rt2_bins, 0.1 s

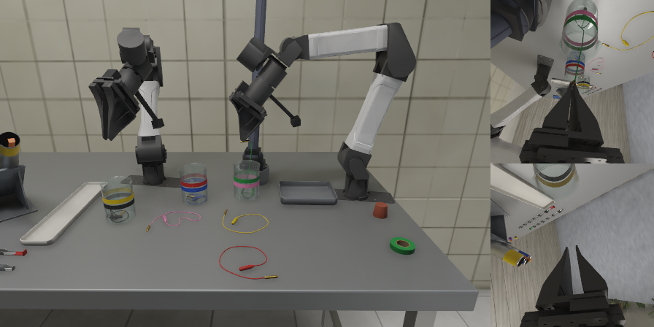R 290 -280 1061, 79 -21 -58, 28 96 3, 14. L 117 -4 1021, 16 -60 -78, 97 23 2, 4. Camera 956 153 1260, -92 -17 -34, -18 98 0

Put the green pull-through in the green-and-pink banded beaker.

0 128 128 128 128 128 128 209 128 128 128 128 128 128 255
